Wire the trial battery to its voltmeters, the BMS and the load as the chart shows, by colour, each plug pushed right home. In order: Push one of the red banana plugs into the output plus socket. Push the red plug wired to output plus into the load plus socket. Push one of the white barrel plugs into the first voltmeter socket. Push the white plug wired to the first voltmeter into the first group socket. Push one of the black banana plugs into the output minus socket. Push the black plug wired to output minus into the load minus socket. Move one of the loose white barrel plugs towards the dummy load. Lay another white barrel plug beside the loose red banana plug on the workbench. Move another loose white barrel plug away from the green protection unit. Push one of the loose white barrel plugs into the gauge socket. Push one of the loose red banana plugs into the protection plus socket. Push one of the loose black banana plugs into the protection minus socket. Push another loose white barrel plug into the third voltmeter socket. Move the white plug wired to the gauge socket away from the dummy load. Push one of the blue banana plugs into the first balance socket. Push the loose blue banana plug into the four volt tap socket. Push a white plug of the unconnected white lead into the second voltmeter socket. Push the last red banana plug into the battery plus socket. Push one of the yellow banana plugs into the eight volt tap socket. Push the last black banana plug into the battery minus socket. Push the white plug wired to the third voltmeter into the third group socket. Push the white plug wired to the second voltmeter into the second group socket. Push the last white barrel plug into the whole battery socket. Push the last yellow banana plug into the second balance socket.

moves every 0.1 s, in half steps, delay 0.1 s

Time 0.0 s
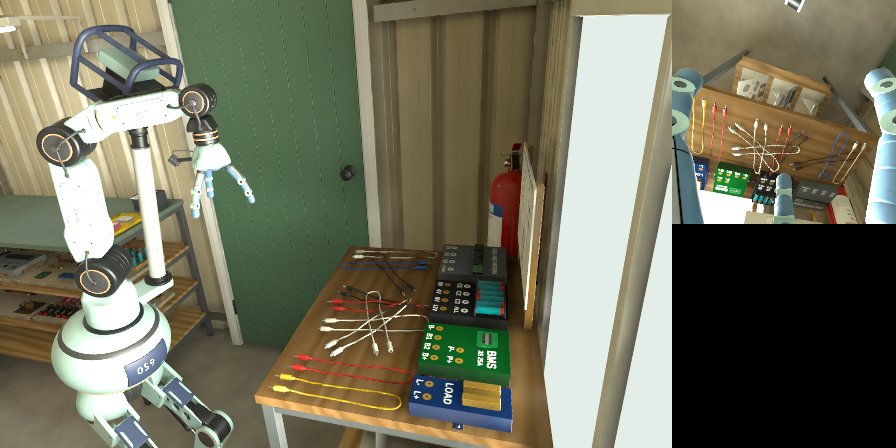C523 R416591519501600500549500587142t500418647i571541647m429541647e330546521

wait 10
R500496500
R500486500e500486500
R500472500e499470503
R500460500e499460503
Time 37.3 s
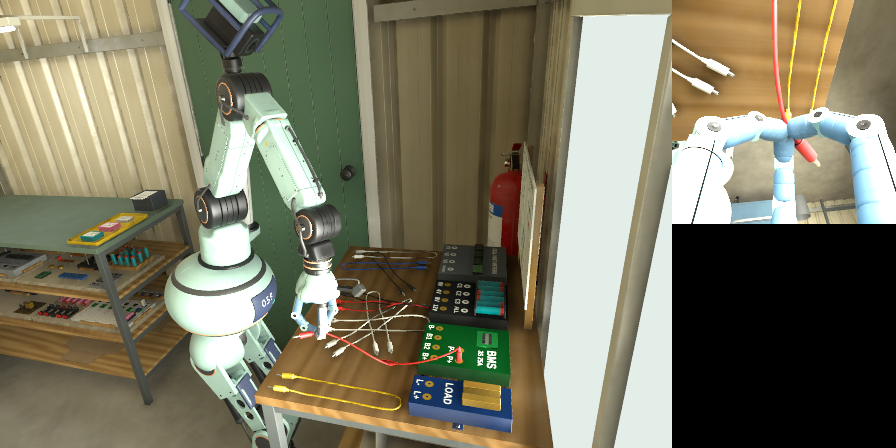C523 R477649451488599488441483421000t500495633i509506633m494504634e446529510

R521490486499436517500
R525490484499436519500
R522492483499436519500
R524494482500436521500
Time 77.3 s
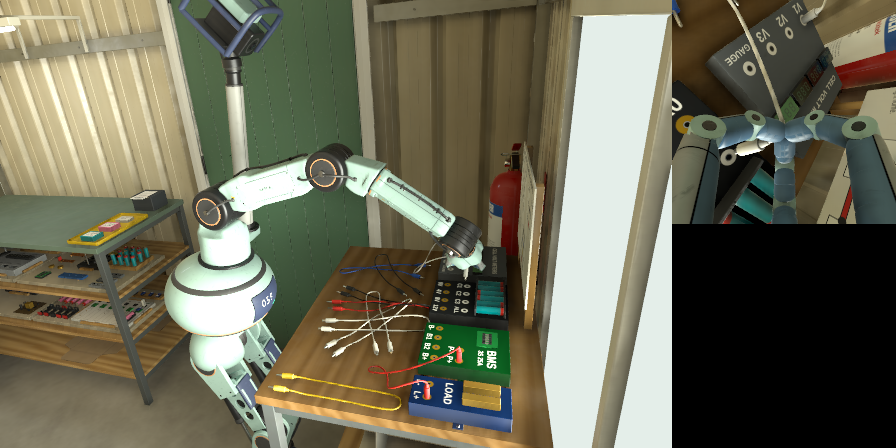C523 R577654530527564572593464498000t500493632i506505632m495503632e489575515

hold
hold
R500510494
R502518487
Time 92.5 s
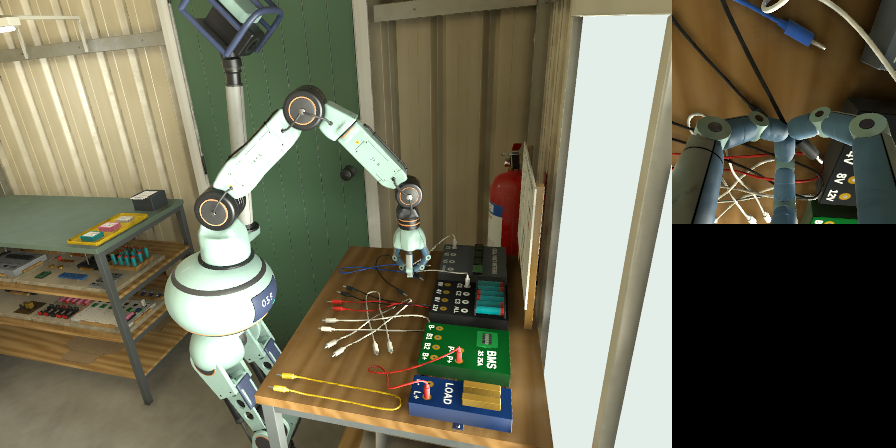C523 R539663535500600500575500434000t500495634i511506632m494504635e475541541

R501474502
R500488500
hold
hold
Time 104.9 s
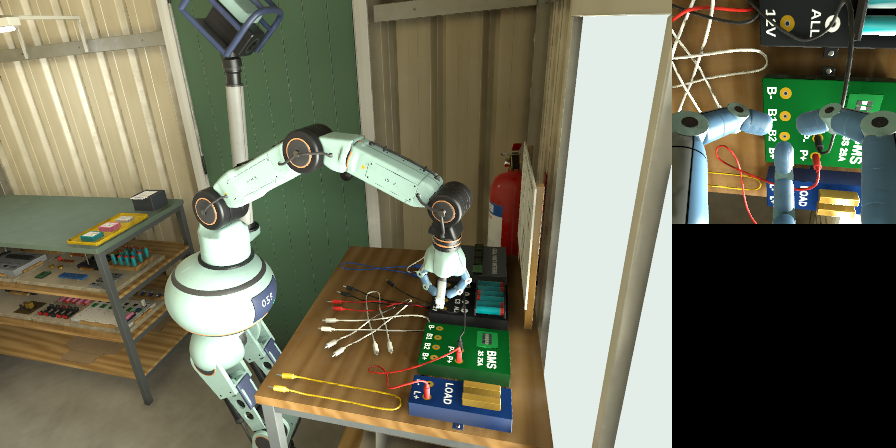C523 R547647477496599514576512436024t500480633i517510633m483510633e478558510

R482490559503434495500
R482492559503434495500
R483494557503434495500
R485496555501436496500
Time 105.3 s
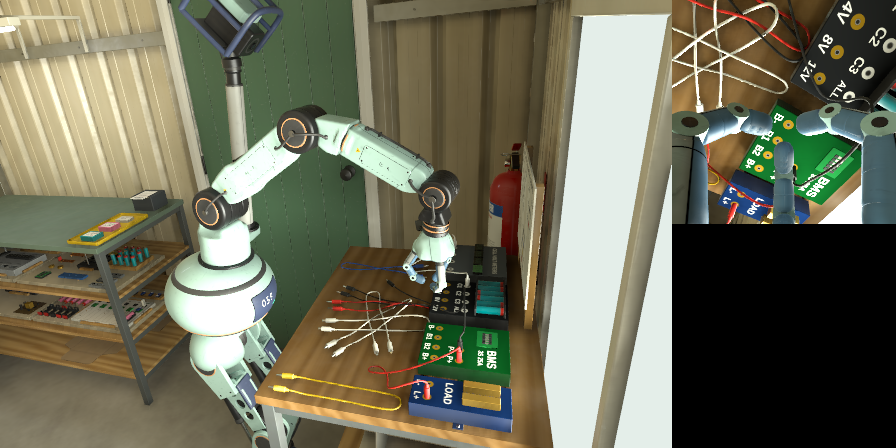C523 R543645488494599512597509476024t500480633i517510633m483510633e476550516

R485498555501436496500
R483498555502434493500
R483498555502434493500
R484500553503436495500
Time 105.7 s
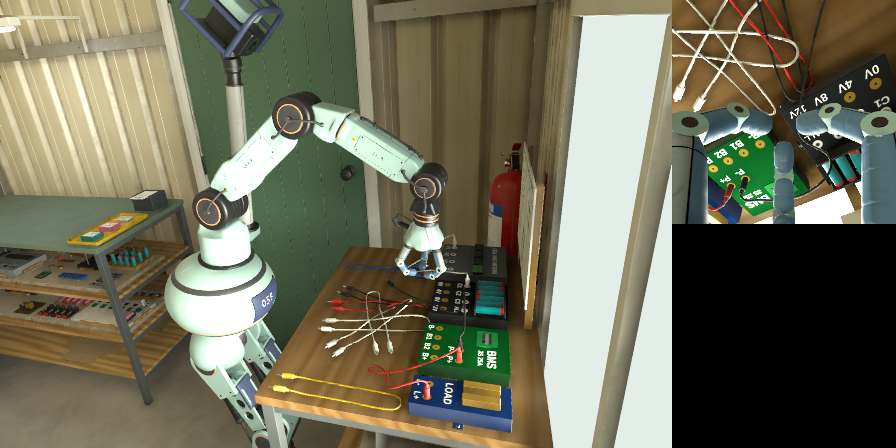C523 R539644502493599509595504531024t500480633i517510633m483510633e472542524

R486502550503436495500
R486502550503434495500
R486502550502434493500
R485504548500436494500
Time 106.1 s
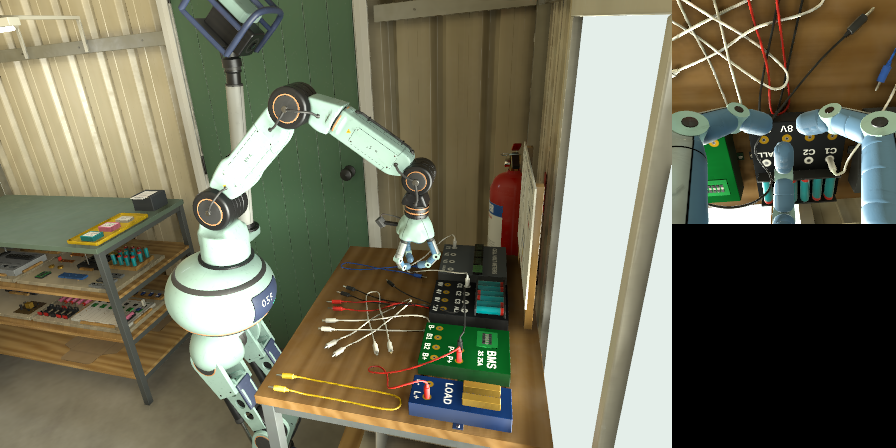C523 R536645513493600507568500573024t500480633i517510633m483510633e469537530

R485504548501436496500
R486504546501436496500
R488506545503436495500
R486508544503434495500
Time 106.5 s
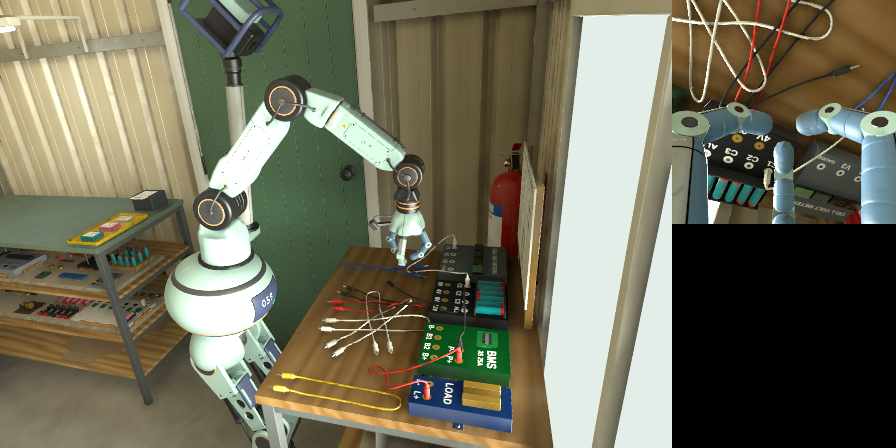C523 R533646522495600504531498595024t500480633i517510633m483510633e467534534

R486506544501434496500
R487508541501436496500
R489510539501436496500
R490510536500434494500
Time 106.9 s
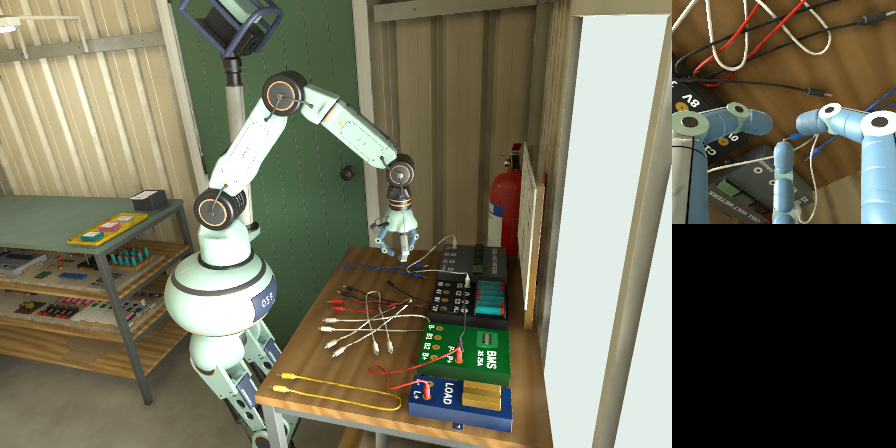C523 R530648532497600502475497597024t500480633i517510633m483510633e464531540

R491510532500436494500
R491512526499442496500
R493514519499450498500
R497510509499466498500
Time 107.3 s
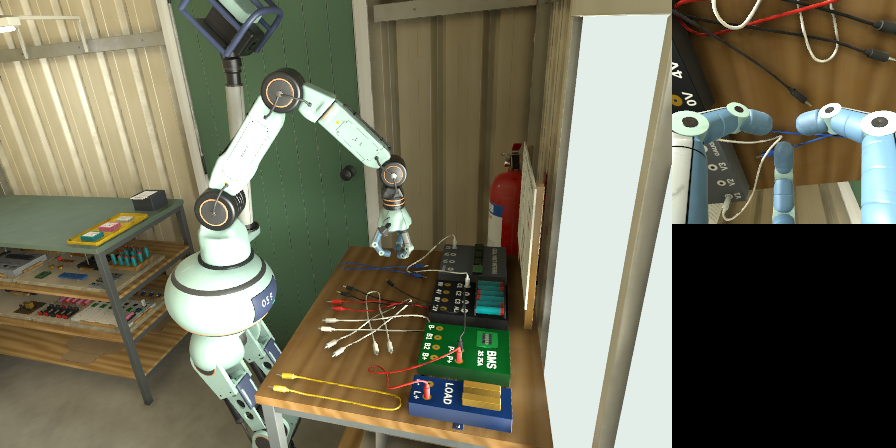C523 R529650538499600500439500579024t500480633i517510633m483510633e463530542

R499506502499478498500
R501502502
hold
hold
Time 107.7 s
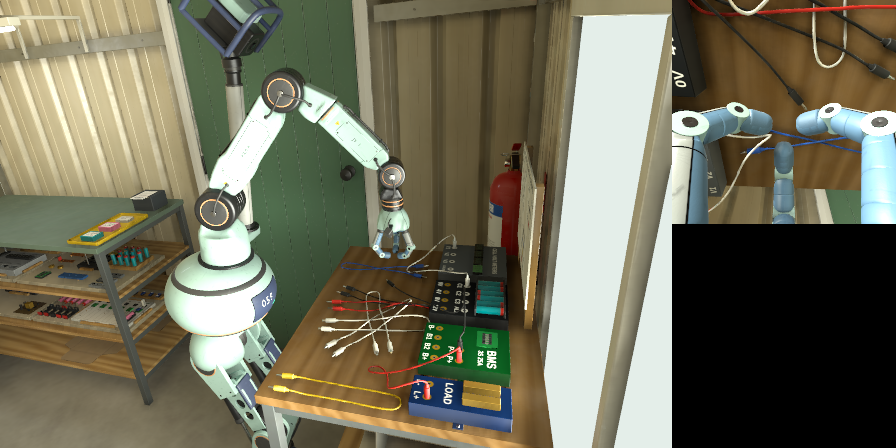C523 R529651539500600500428500570024t500480633i517510633m483510633e464530543

hold
R500518500
R500540500
R502560499
R504574501
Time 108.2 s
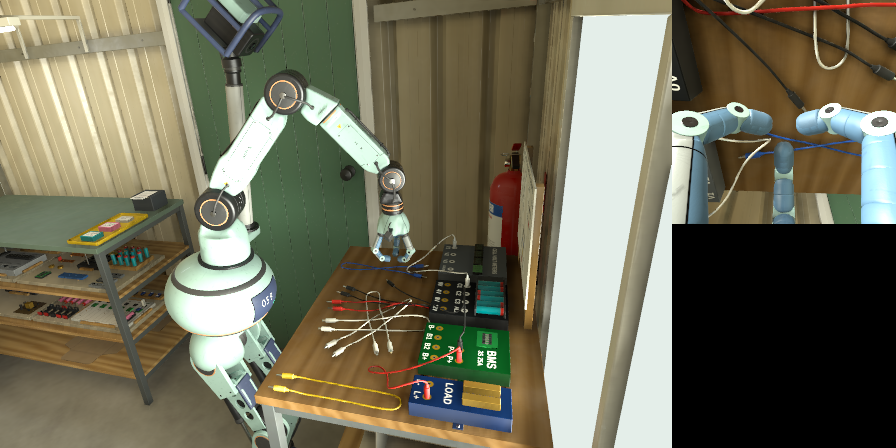C523 R528656539500600500429500570024t500480633i517510633m483510633e466532543

R502576501
R501568502500502500500
R500556500
R500546500
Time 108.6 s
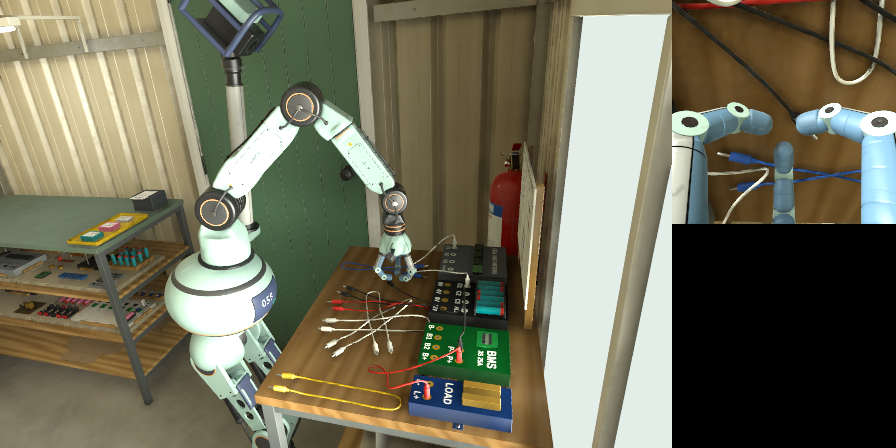C523 R529672539500600500429500571024t500480633i517510633m483510633e475540542

R500530500
R500518500
hold
hold
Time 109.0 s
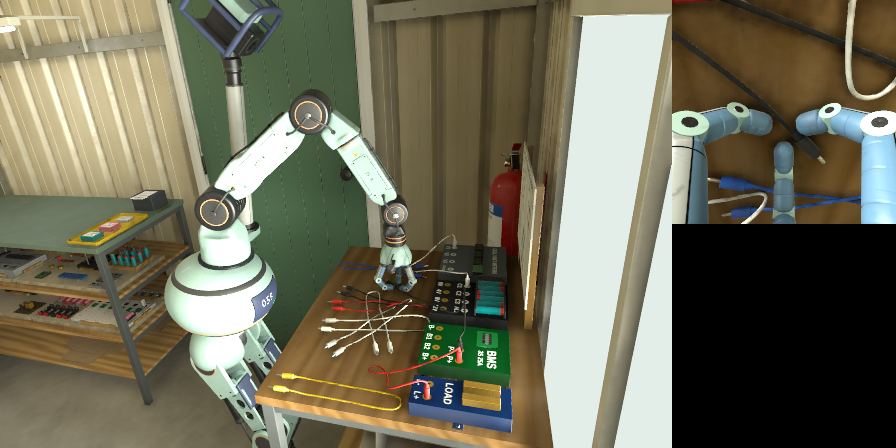C523 R529679539500600500429500571024t500480633i517510633m483510633e479545542

Rt500505500i496497500m504498500
hold
Ri496497500m504498500
Rt500504500i495497500m504497500
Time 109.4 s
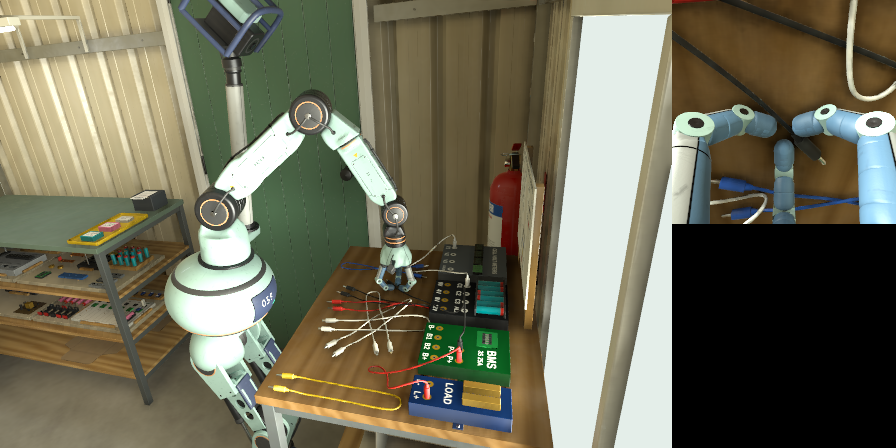C523 R529679539500600500429500571015t500485632i513508633m486508633e479545542

Rt500504500m504497500
Rt500504500i495498500m504497500
R500502500t500504500i495497500m505498500
Rt500505500m505498500
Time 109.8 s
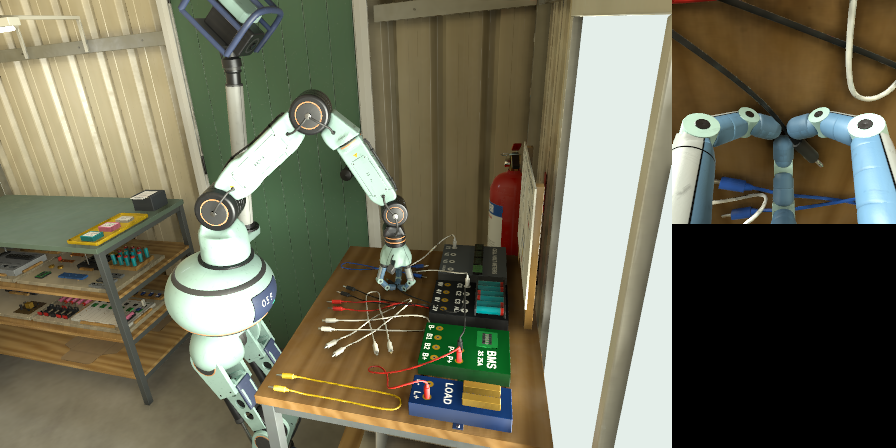C523 R529679539500600500429500571006t500489633i510506633m490505633e479545542

Rt500505500i500500499m505498500
Rt500506499i500500499m506497499
Rt500506499m506497499
Rt500501499m506497499
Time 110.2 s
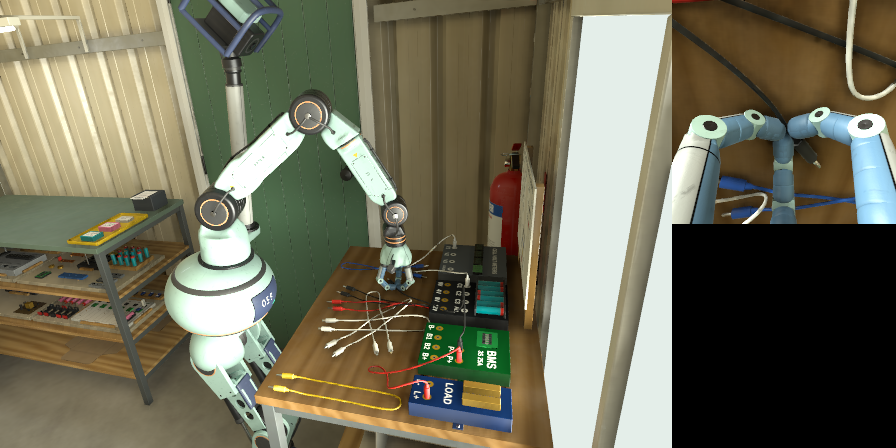C523 R529679539500600500429500571001t500494633i511507634m494503634e479545542

Rm506497499
Rt500502498i498498498m503499498
Rt500507496i493496495m507496494
Rt500511493i488493490m512494489
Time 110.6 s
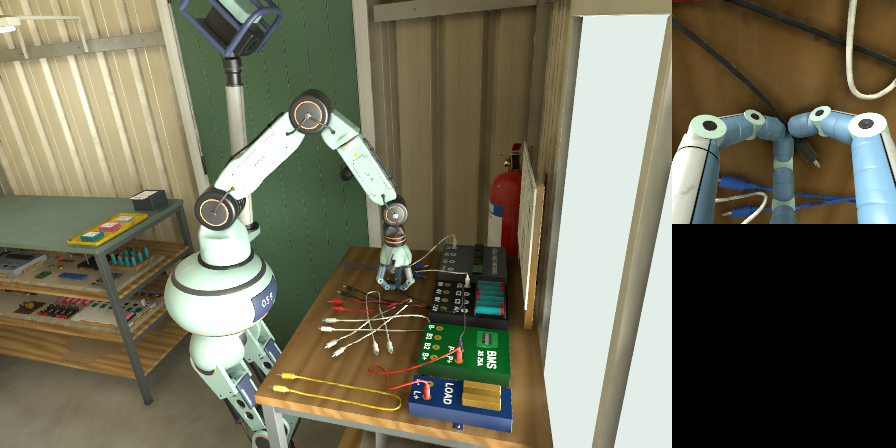C523 R529679539500600500429500571001t500493633i511506633m494503634e479545542

Rt500512492i485491488m515492487
R500498500
R500490500
R500478500t500509494i489493491m513493490
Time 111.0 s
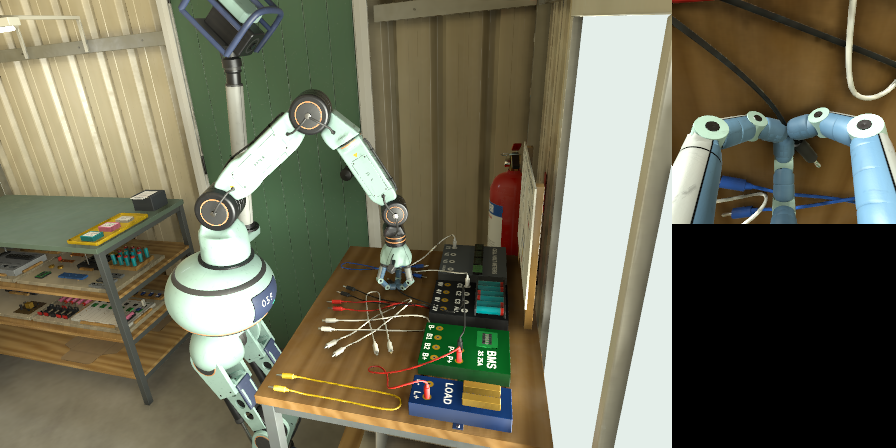C523 R529678539500600500429500571000t500495633i510506633m494503633e479545542

R500466500t500506496i492495494m509495493
R500452500t500505497i494496496m508496495
R500444500m508496494
R500440500i493496495
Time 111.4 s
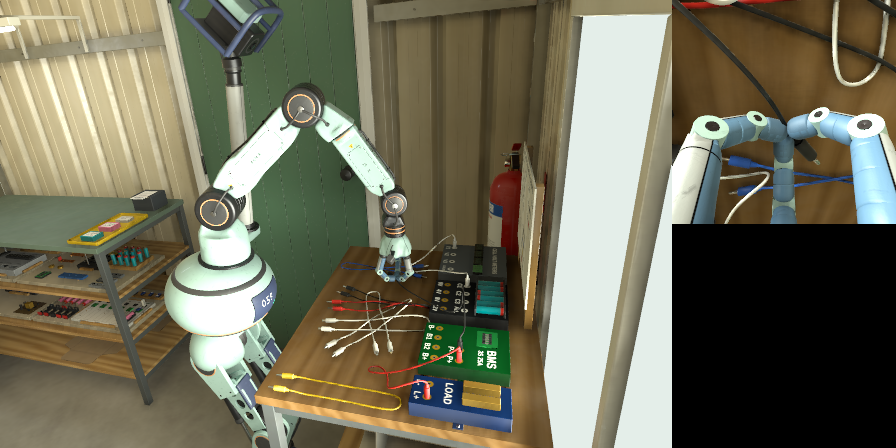C523 R529668539500600500429500571000t500495633i510506633m494503634e473538542

R500440500
R500450500
R500466500
R500484500
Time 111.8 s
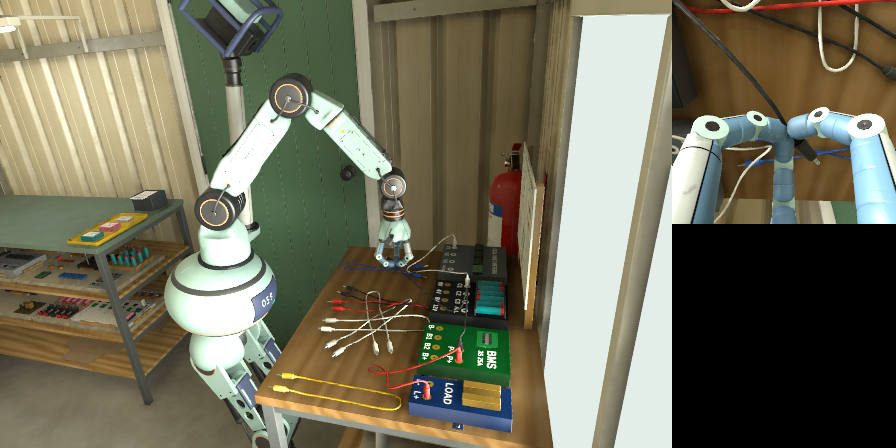C523 R529658539500600500429500571000t500495633i510506633m494503634e468534543

hold
R500500500
R500500500
R499498498
R498490486499502498500
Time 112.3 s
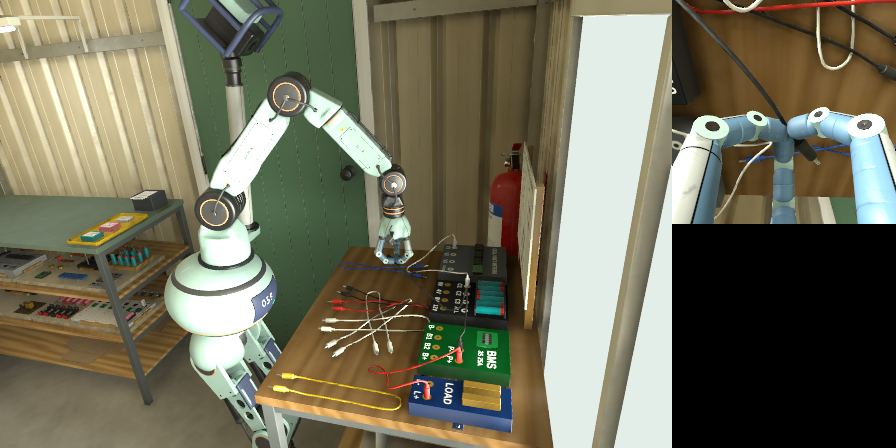C523 R529656539500600500429500571000t500495633i510506633m494503634e467533543

R493480471499506496500
R487464448498512494500
R483452430498516492500
R481446422498520492500
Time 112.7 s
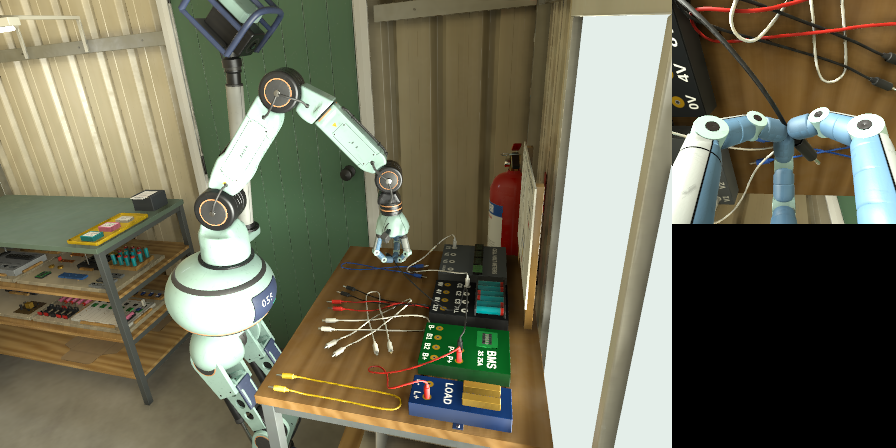C523 R527649528505600499435504576000t500495633i510506633m494503634e460528539

R481446420495522491500
R481446420495526491500
R481446422497528490500t500507496i492495494m510495493
R481446422499532488500t500508495i491494493m511494492
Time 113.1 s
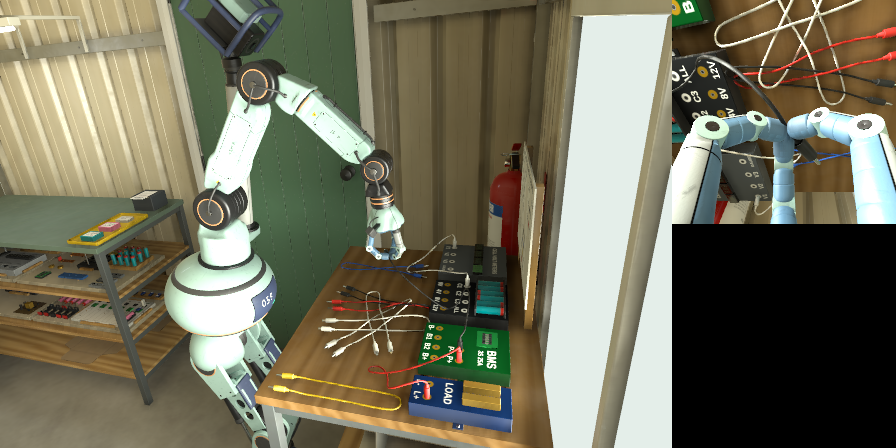C523 R523637510511599495452510587000t500495633i510506633m494504634e449522535

R483446420499536488500t500505496i493496495m508495494
R483448422500540487500t500505496
R483448420500544485500t500506496i492495494m510494493
R483448420502546485500t500508495i491494493m511494492
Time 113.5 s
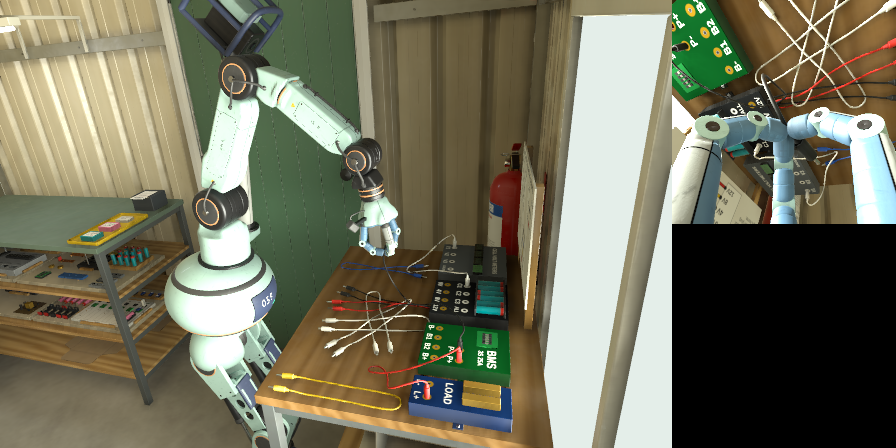C523 R519626495519598492477512596000t500495633i510506633m494503634e443519534

R483446420504550484500t500508494i489493491m512493490
R482448418508554483500t500509493i488493490m513492489
R483450420509556483500t500510492i487492489m515492487
R484450419511558480500t500511492i486492489m515491487
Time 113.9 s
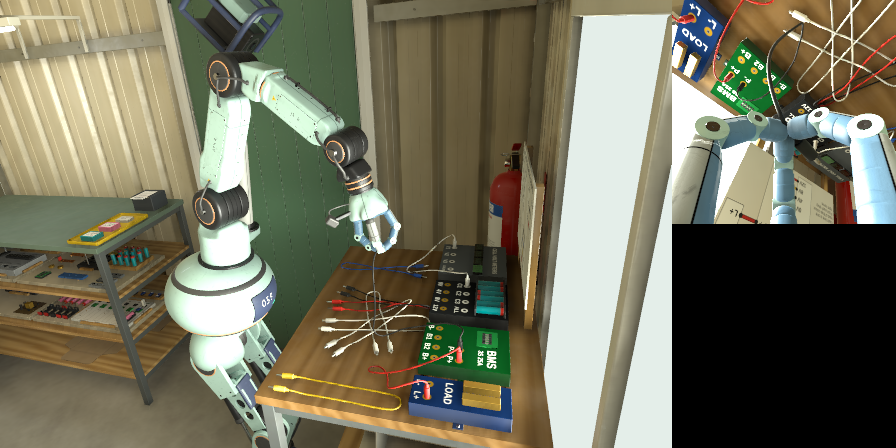C523 R515613474528595487523506597000t500495633i510506633m494504633e435517532

R485452421512558478500
R486454423514558477500
R487456427517558478500
R488460431518558478500
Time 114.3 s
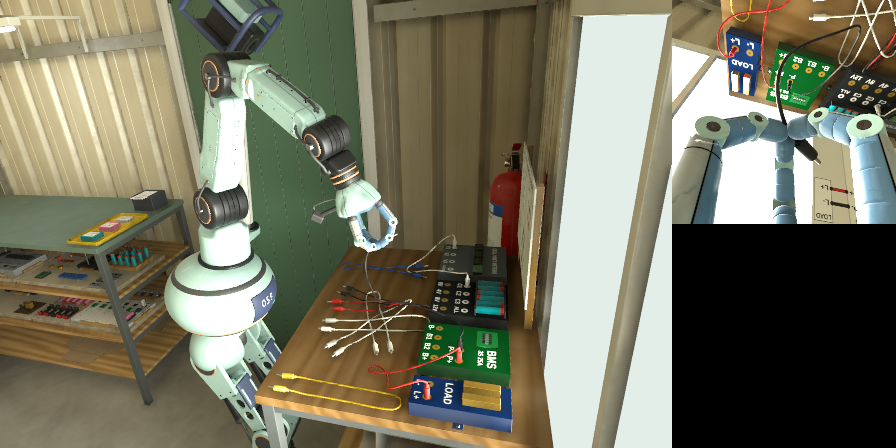C523 R512604459537592484558491581000t500495633i509506633m494504633e433517529

R488462433520558475500
R488466437522556475500
R490470438524556474500
R491472440526556474500
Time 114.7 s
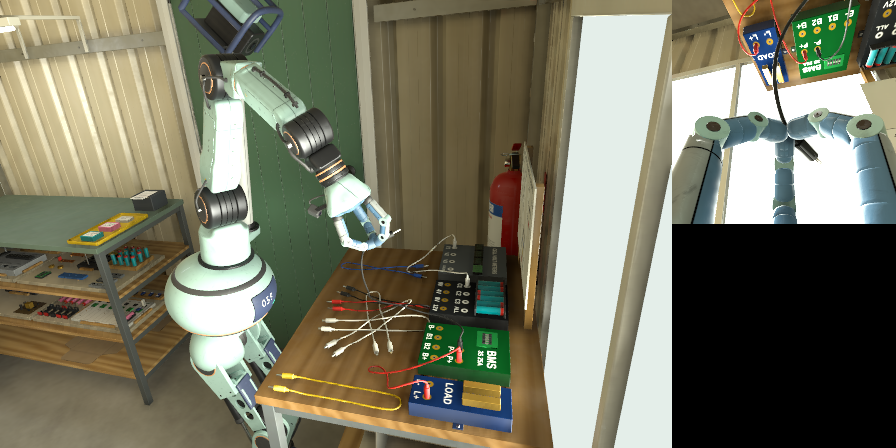C523 R510595443547586481584464541000t500495633i510506633m494504633e432518524

R492474444528552473500
R492476446529552473500
R495480447531552472500
R497484453533548471500
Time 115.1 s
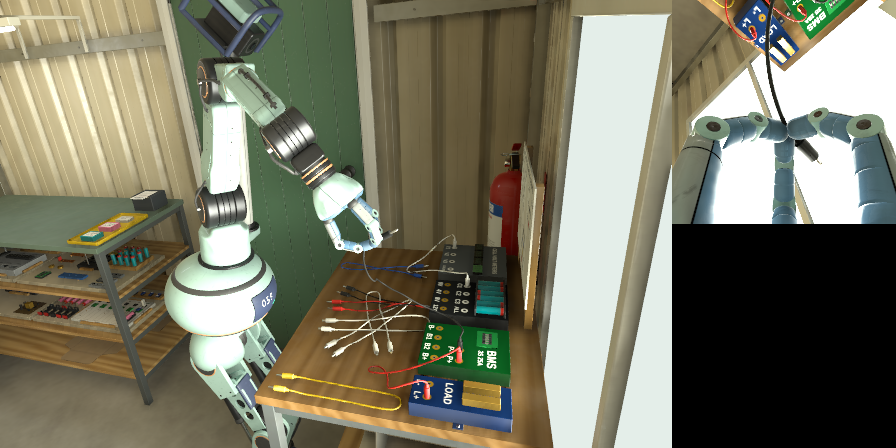C523 R508590432555581479583444501000t500495633i510506633m494504633e432519520

R497486455533546471500
R498490457536546473500
R499492461538546472500
R502496464542544471500
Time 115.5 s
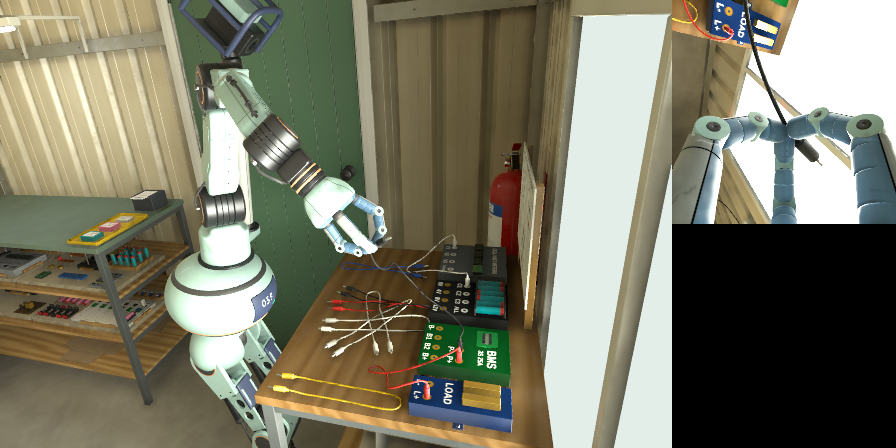C523 R508587422564574480563435458000t500495633i510506633m494504633e432522513

R503500468542542471500
R504506472542540471500
R505508474546538472500
R508512477546536474500
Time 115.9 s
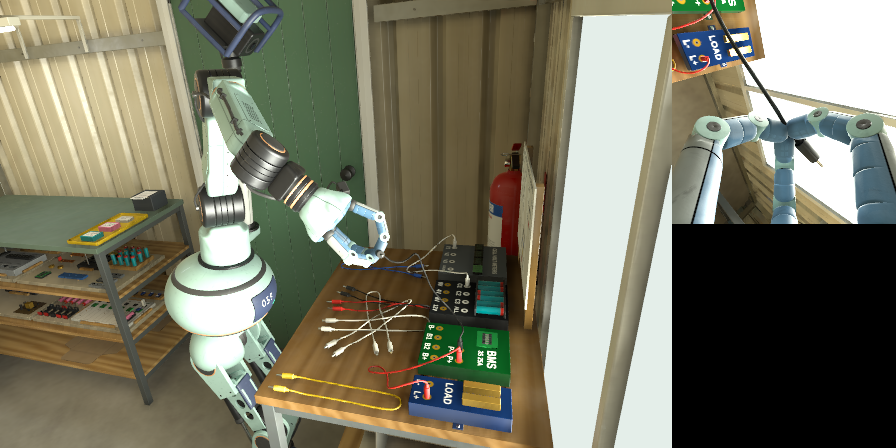C523 R509587415573566481529445422000t500496633i510505633m494504633e432525507

R509520483546536474500
R511524488548534473500
R514528492553532474500
R517534495553530476500
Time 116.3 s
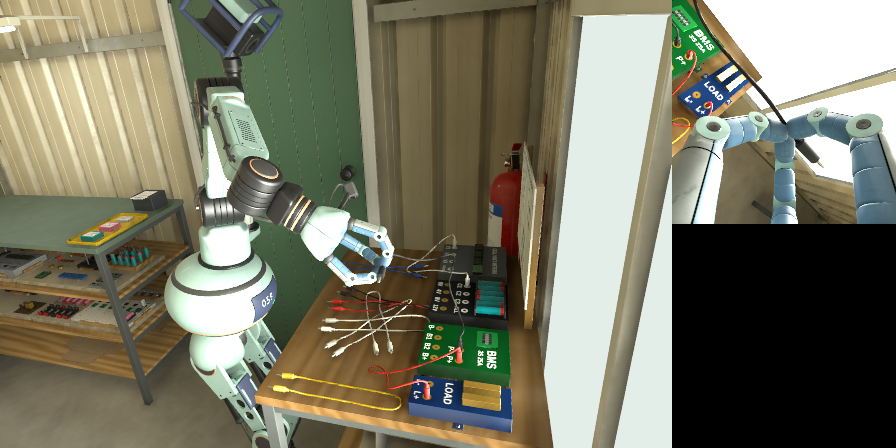C523 R512592412581556485494482402000t500496633i510505633m494504633e433530499

R518542499554528478500
R520548504554526480500
R524552510555526482500
R527562515558524483500
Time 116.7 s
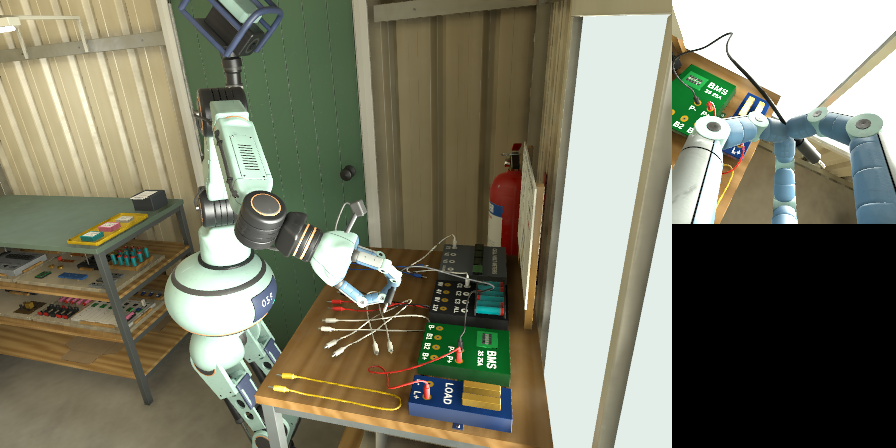C523 R517602413587549489474526407000t500496633i510505633m494504633e436535494

R531570520558522485500
R535578525555520488500
R538582530552516491500
R537584533544510493500
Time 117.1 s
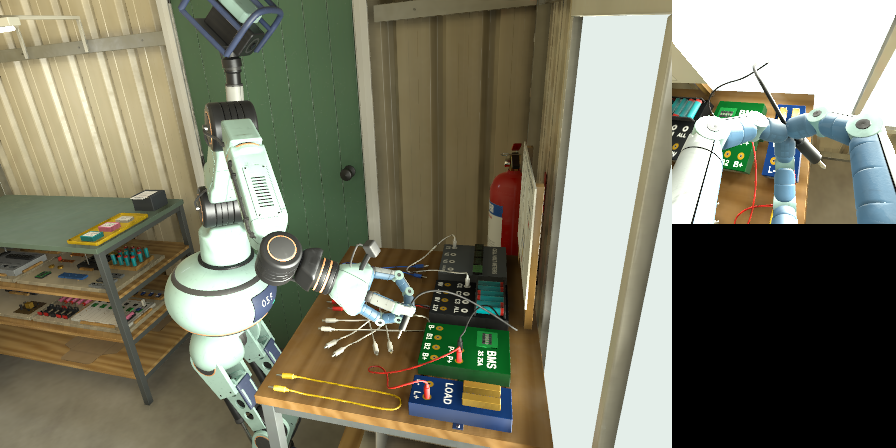C523 R525619418590544496466564432000t500496633i510505633m494504633e441543488

R537584535537506497500
R538584537529502500500t500507494i490495492m511493491
R538582537521498502500t500505497i493497495m508494494
R533576534516496504500
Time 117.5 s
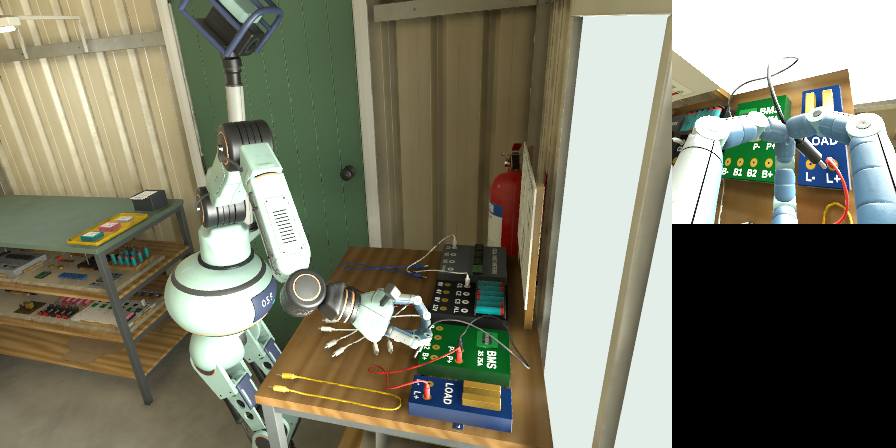C523 R532635426590543503465578448000t500495633i510505633m494504633e446550484

R530570531511494503500
R524556526507494502500
R519544522503496503500
R513528515502498501500
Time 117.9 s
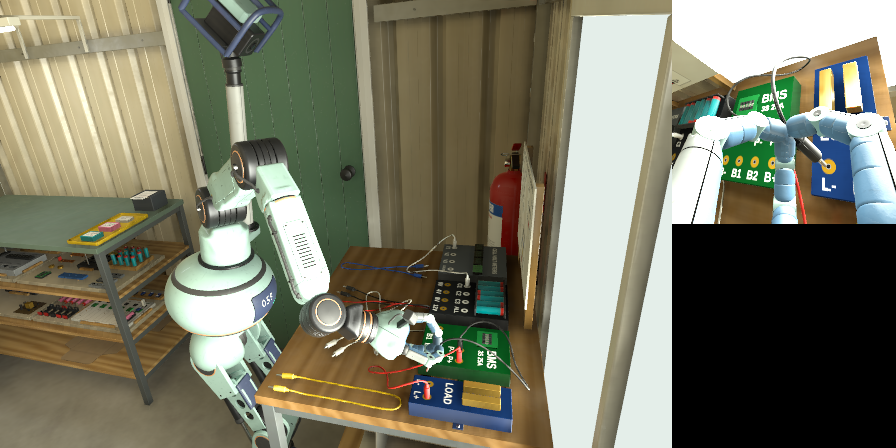C523 R538649432589544510465581453000t500495633i510505633m494504634e452560481

R509518508
R503508503500498500500
hold
hold
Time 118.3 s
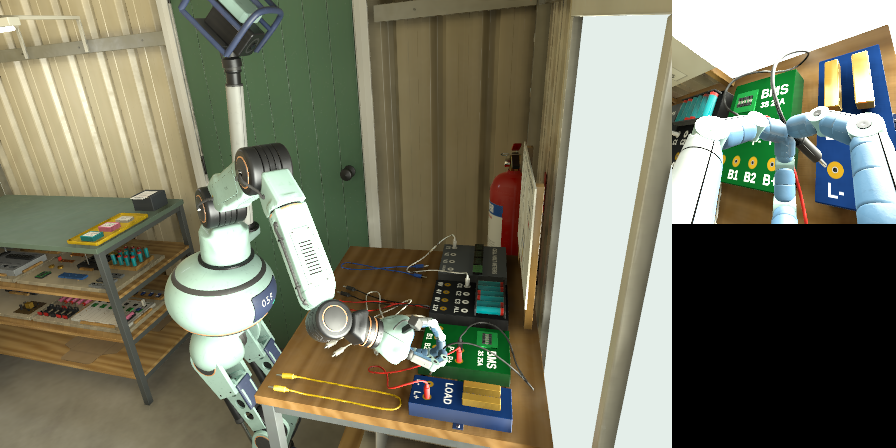C523 R540653434589545512465581453000t500495633i510505633m494504634e454563480

hold
R496510493
R495518489
R498518492
R500514500
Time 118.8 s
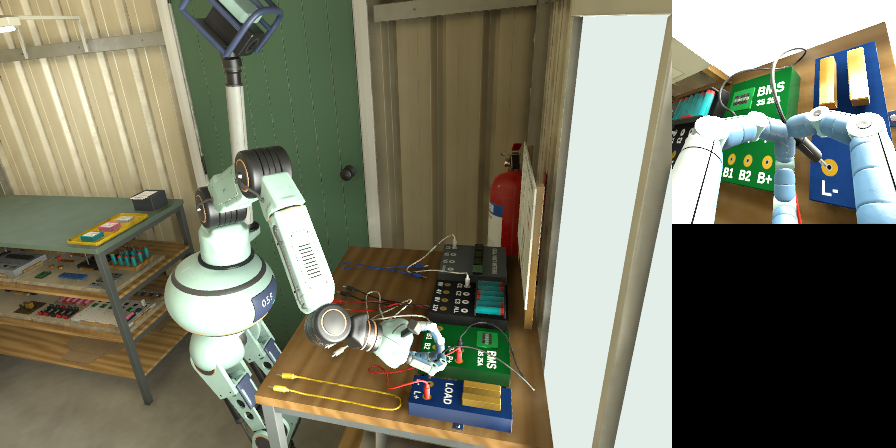C523 R539655432589545512465581453000t500495633i510505633m494504634e454565479

R501512504
R501510504
R503510503
R501508502
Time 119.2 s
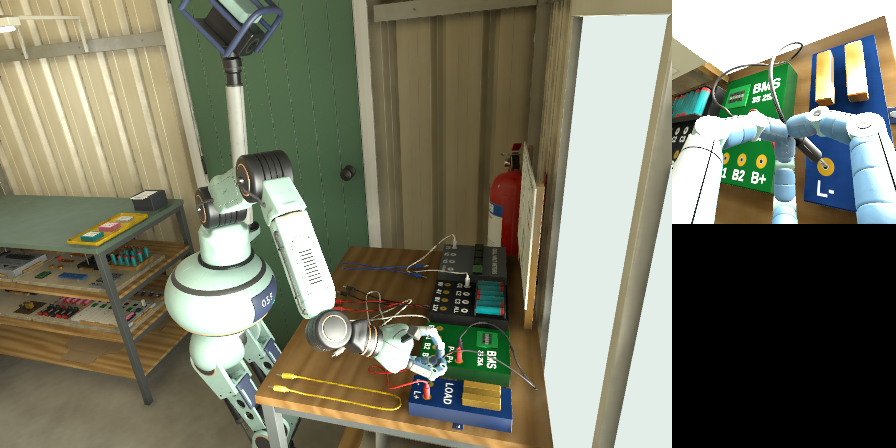C523 R539658433589545512465581453000t500495633i510505633m494504634e455567478

R496502499
R488498495501500502500
R486496494498500515500
R486496494496500530500
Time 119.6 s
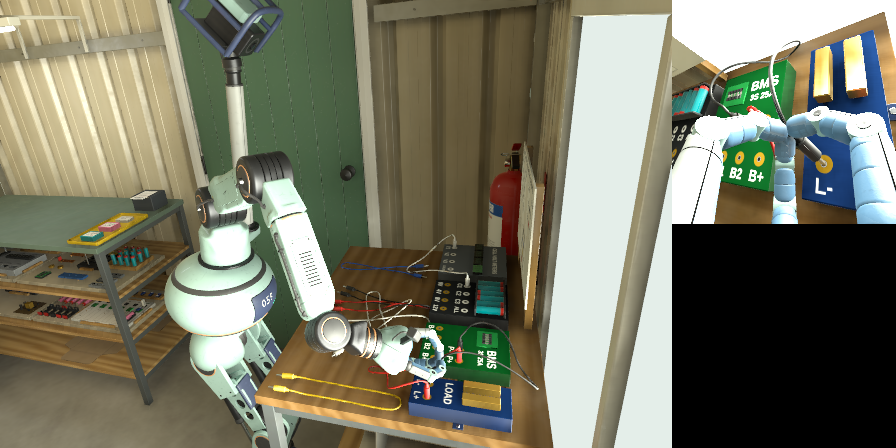C523 R538659432588547512464580453000t500495633i511505633m494504634e454565479

R486500496496500537500
R489502497495500539500
R493504496495500539500t500506496i492497494m509494493
R495506497495500539500t500504497i494498496m507496495
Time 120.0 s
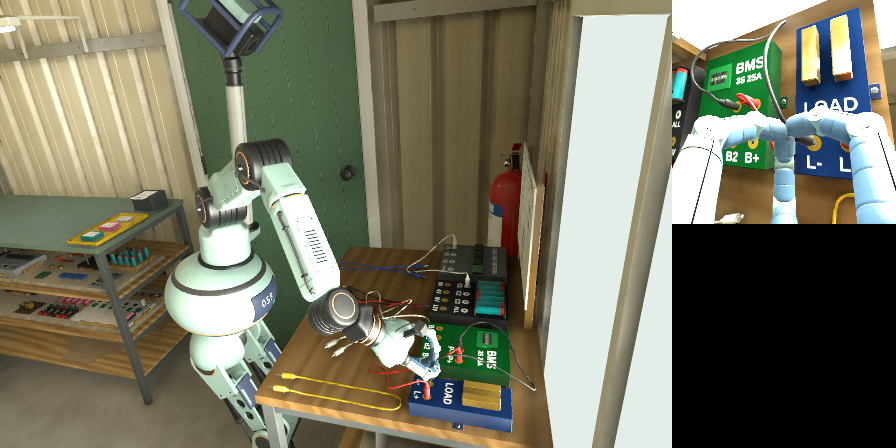C523 R535658432572569510444566450000t500495633i511505633m494504634e455559483

R499506498495500539500
R502506499495500539500
R504508501495500539500
R504508501497500540500
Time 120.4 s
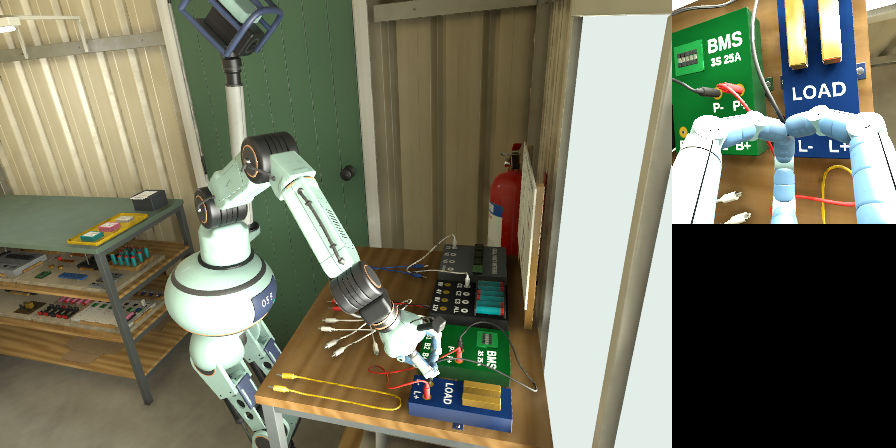C523 R534659431553584507430548448000t500494633i511504633m494504634e459559486

R504508501497500540500
R504504501495500539500
R502504501496500535500
R502506501496500528500
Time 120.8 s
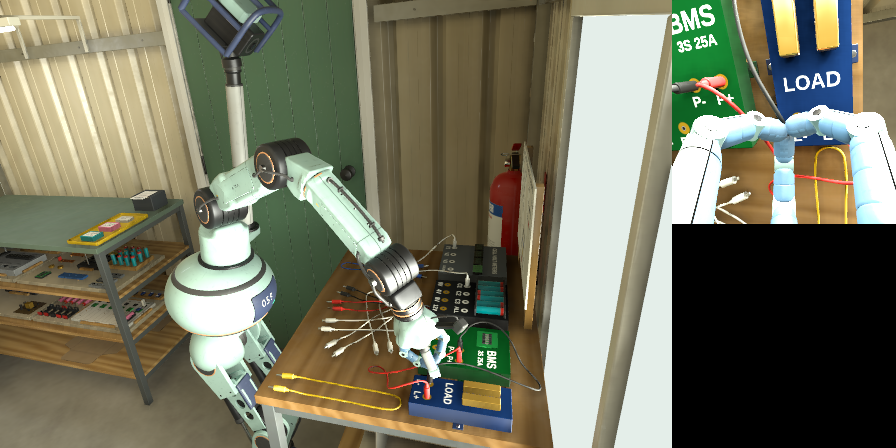C523 R534660431526596504419524447000t500495633i511504633m494504633e465564488

R500510500t500505497i493498496m507496495
R500514500500498506500i492498495m508495494
R498516501t500506497
R498520501t500505498i494498497m507496496
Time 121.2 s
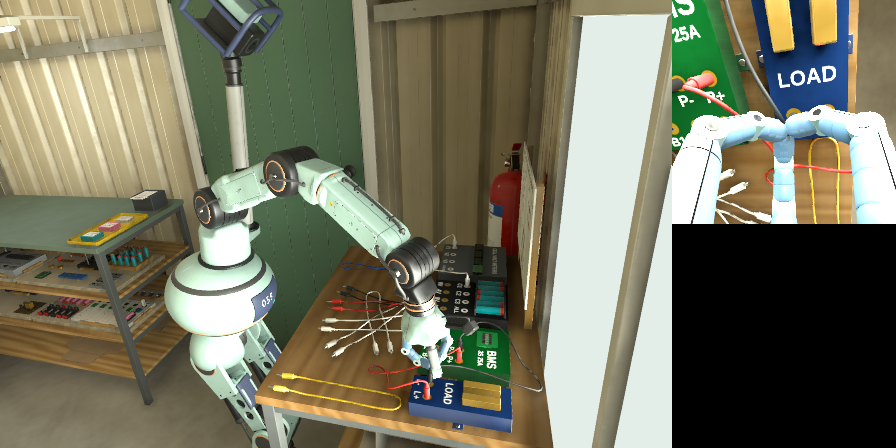C523 R534661431514599501417512446000t500495632i511504633m494503633e469569489

R498522501
R498524501i493498497
R498526501t500506497i493498497m508496495
R498526501i492498496m509496494
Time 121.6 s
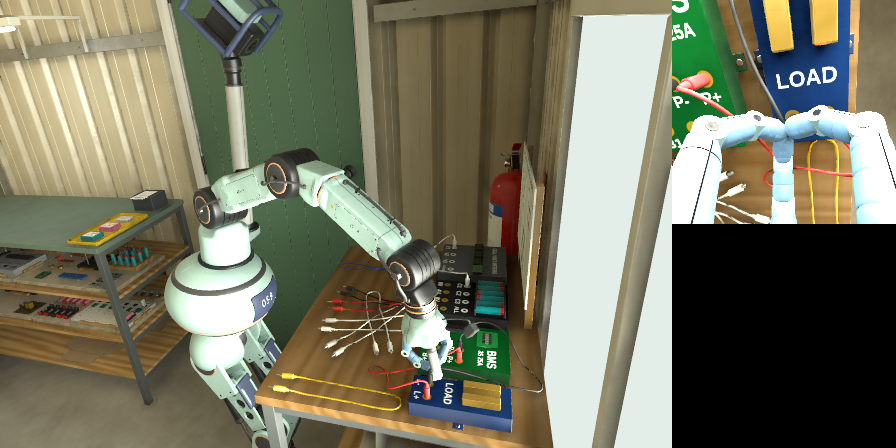C523 R534662431514599501417512446000t500494633i510504632m493503633e469570489

Rt500507496m510495494
Ri491497496m510495494
Rt500507496i491497495m511495493
Rt500508495i490497494m512494492
R500516500502500499500
R500512500t500503497i494499497m507497495
R500506500t500493500i502503500m497503499
R500502500t500486501i507506501m490507500
